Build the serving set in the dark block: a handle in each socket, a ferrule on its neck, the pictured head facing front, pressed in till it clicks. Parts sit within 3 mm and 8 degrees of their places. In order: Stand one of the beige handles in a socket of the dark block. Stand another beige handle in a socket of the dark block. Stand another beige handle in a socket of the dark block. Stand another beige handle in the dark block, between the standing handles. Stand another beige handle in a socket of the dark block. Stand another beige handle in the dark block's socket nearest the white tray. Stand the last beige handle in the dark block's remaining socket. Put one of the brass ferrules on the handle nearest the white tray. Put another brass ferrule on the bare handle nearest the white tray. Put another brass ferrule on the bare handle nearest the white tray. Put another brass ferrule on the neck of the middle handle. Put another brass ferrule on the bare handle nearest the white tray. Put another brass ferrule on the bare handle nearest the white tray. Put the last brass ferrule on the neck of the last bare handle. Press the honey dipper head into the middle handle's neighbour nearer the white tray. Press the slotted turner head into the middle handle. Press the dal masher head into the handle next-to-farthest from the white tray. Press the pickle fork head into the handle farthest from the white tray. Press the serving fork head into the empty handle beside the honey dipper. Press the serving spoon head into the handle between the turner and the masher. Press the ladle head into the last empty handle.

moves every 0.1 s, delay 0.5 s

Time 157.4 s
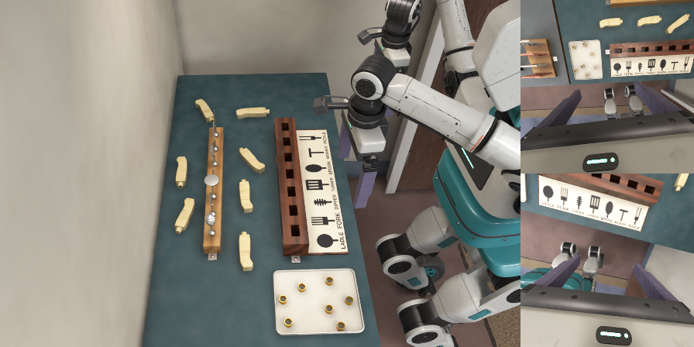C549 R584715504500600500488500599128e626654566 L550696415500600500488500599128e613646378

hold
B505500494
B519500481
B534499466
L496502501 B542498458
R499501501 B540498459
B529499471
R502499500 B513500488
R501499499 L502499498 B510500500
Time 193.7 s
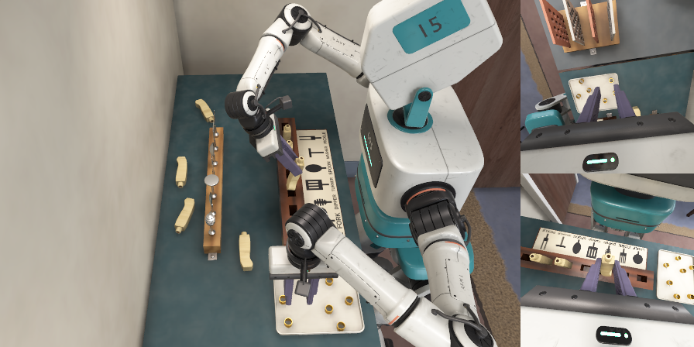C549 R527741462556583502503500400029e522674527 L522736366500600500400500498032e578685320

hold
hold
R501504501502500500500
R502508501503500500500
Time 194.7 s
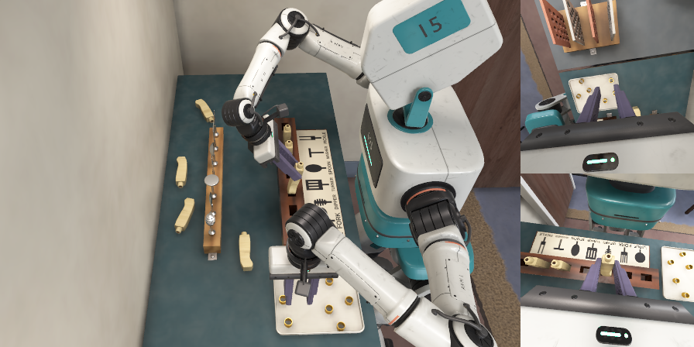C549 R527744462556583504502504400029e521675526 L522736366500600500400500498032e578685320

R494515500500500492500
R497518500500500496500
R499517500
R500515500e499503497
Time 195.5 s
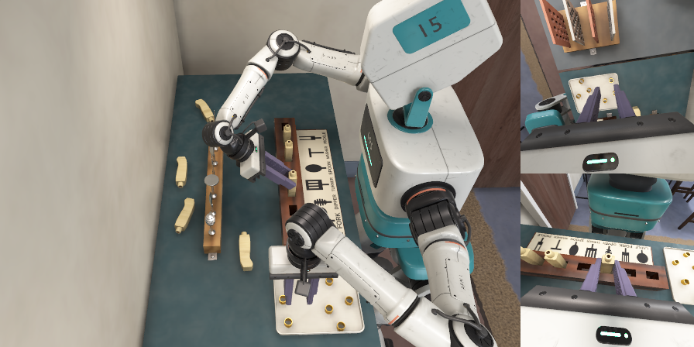C549 R524754462571571505503504400029e516688520 L522736366500600500400500498032e578685320

hold
hold
hold
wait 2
R500497500
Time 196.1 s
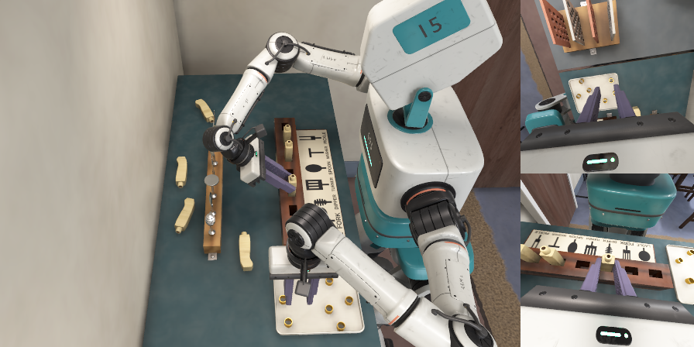C549 R524756462570571505503504400029e516688519 L522736366500600500400500498032e578685320

R500483500
R497469503500499500500
R486468518500493501500
R474476535499486501500
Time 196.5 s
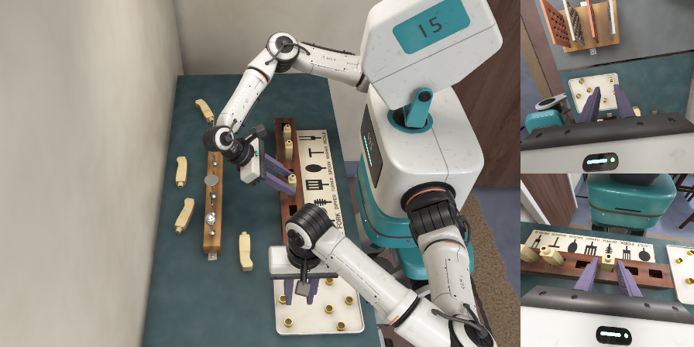C549 R524756462570571505503504400044e516688519 L522736366500600500400500498032e578685320

R467485545499480501500e503490497
R464491550499477501500e509474484
R463493552500474502500e513466476
R462493553499471503500e511473481
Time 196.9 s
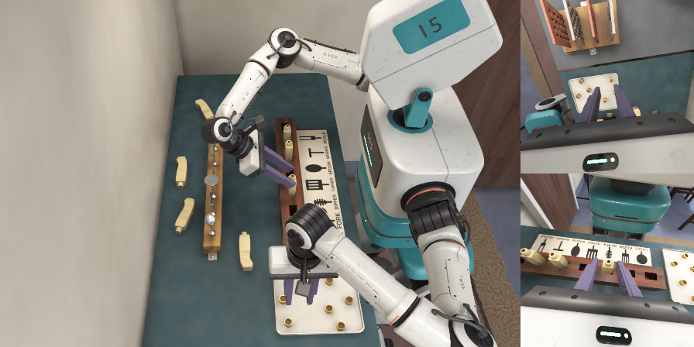C549 R521746465569571508507504400044e517684520 L522736366500600500400500498032e578685320

R461494553499469502500e508484494
R460495553498468502500e505491506
R460495553498467502500e506491516
R461495553498466502500e507489522
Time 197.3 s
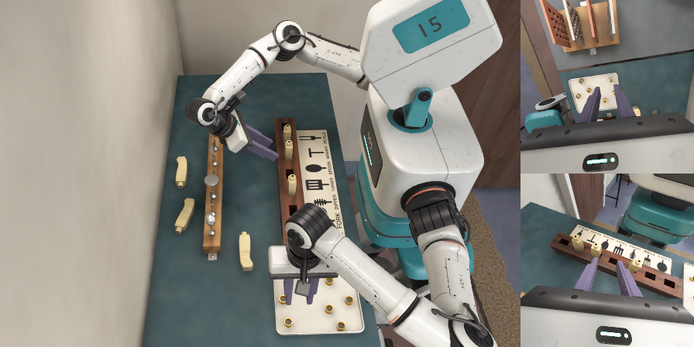C549 R505740489560573532544503410044e520675516 L522736366500600500400500497032e578685320

R460495553498466502500e509488528
R461496552498467501500e511489532
R462499551497468500500e512495538
R463502550497469500500e511504546
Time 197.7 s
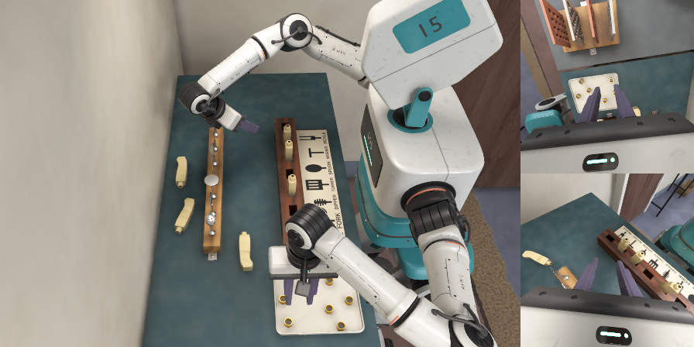C549 R491738510542576550576501435044e523670517 L522736366500600500400500498032e578685320

R464511548498471500500e509516550
R466521545498472500500e507526551
R472534538498474500500e507535549
R478543530499477500500e507539542
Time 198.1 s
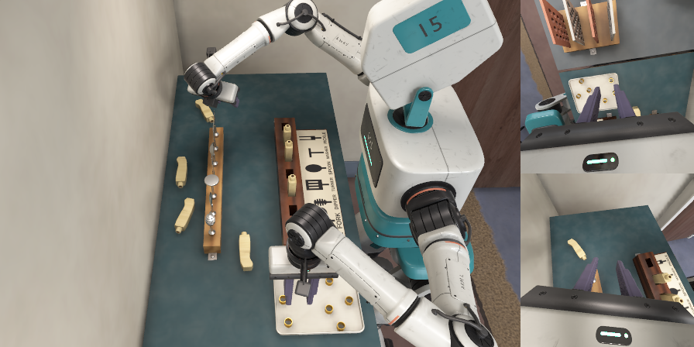C549 R474736533513579560598501479044e528666531 L522736366500600500400500498032e578685320

R486547519499480499500e506533530
R492545510499484499500
R497535504499489500500
R499524501500494500500
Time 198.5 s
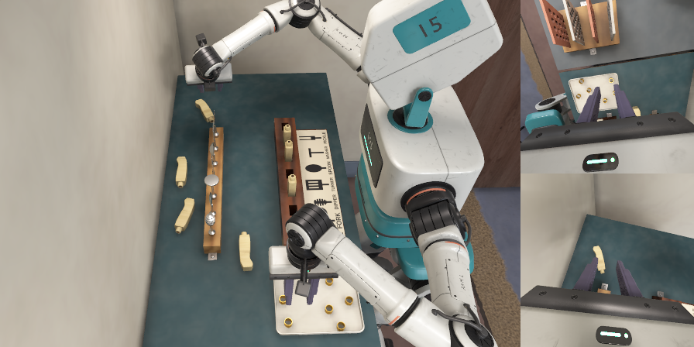C549 R461745552488581557598500520044e531676553 L522736366500600500400500498032e578685320

R500512500500497500500e501508504
Re501506503
hold
hold
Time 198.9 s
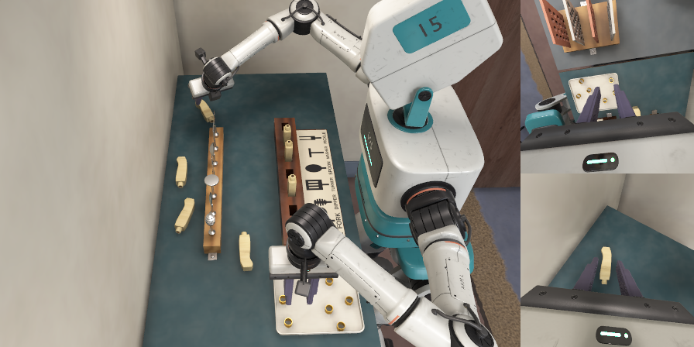C549 R457765558475582552590500544044e534688562 L522736366500600500400500498032e578685320

hold
R500510501
R500520501500501501500
R500521501
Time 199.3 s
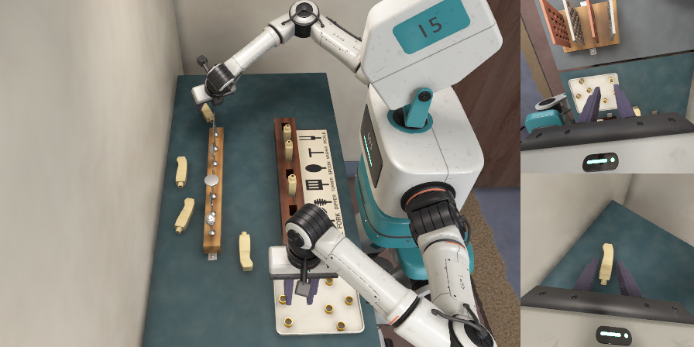C549 R457767558474582551589500546044e534690563 L522736366500600500400500498032e578685320

R499516500
R500508500
hold
R500500500
hold
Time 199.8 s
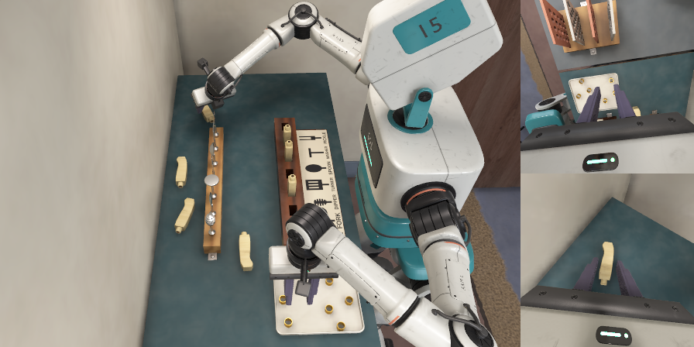C549 R457772559474582551589500545044e533693563 L522736366500600500400500498032e578685320

R500500500499500500478
hold
R500500499500500500500
hold
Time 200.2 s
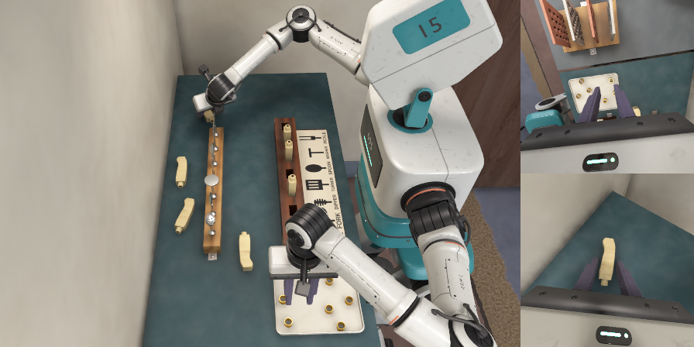C549 R456775559474582551589500545044e533694563 L522736366500600500400500498032e578685320

R500500500
hold
R501497500
R505484496498498499490
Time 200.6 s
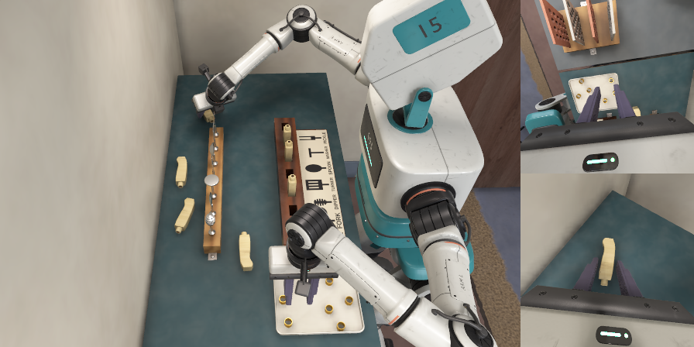C549 R456775559474582551589501545029e533694563 L522736366500600500400500498032e578685320

R511471489495495497500
R524466478492492495500
R535468467489490492500
R541471462487487490500
R544474459485485488500e521490514
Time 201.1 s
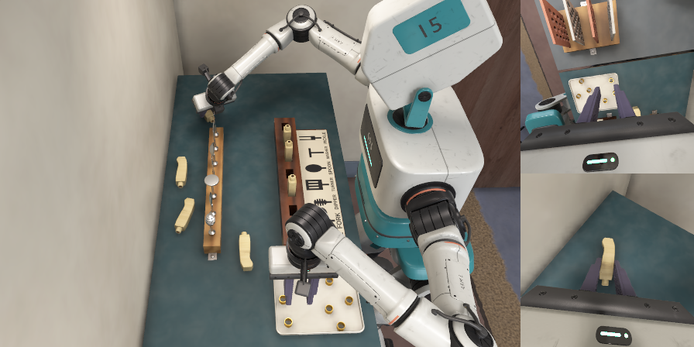C549 R457774558474582551589500545029e534692564 L522736366500600500400500498032e578685320

R546476458484483485500
R547476457484482482500
R547476456484480479500
R547475455484478477500
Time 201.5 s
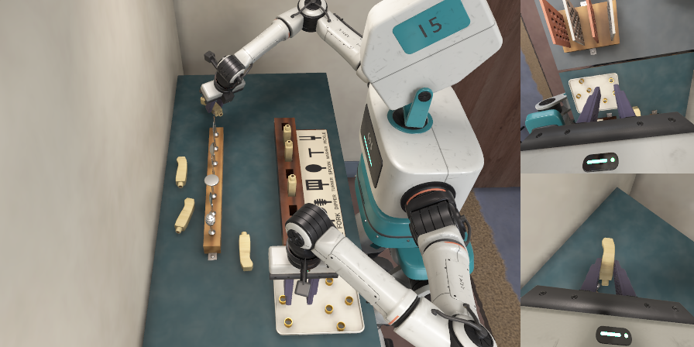C549 R470758545475591532581501559028e544687571 L522736366500600500400500498032e578685320

R546475453486477474500
R544476451488477473500e475491475
R542478449490477473500e469491467
R540481449492478473500e466495461
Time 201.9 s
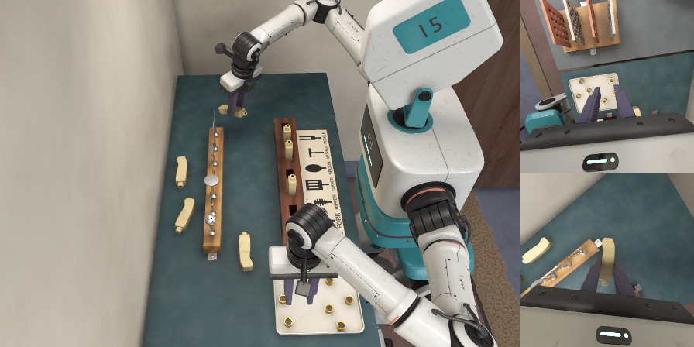C549 R487749528490599508565500576028e549684574 L522736366500600500400500498032e578685320

R538488449494481475500e465500456
R535497450497483478500e468506455
R529511457498486482500e472513459
R522522467499489486500
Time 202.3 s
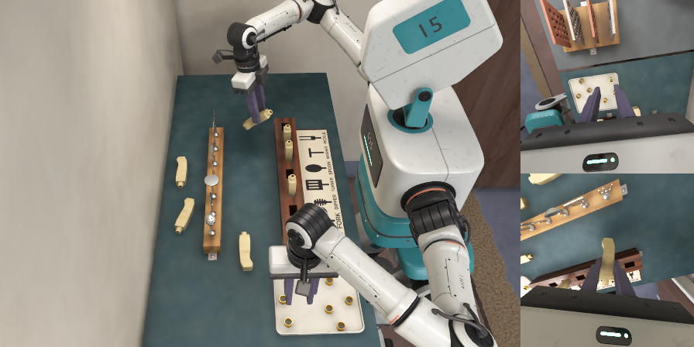C549 R509737505532594490531499595028e539681565 L522736366500600500400500498032e578685320

R511525482499493492500
R503522493499497496500
R500513499
hold
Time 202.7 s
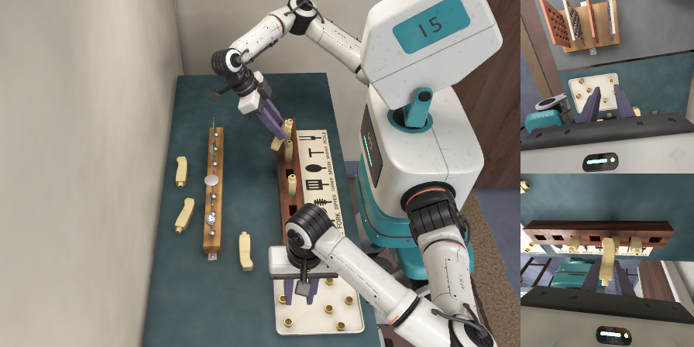C549 R523736484563578498504499600028e525683546 L522736366500600500400500498032e578685320

hold
hold
hold
hold
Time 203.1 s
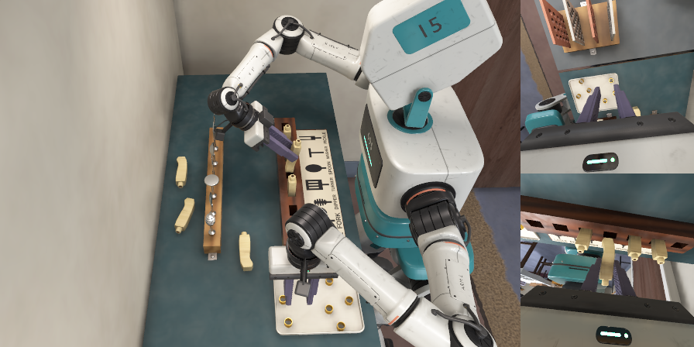C549 R526744479570572502497500600028e520690540 L522736366500600500400500498032e578685320

hold
R501505500503500500500
R502510501505500500500
R503509500
R503505500
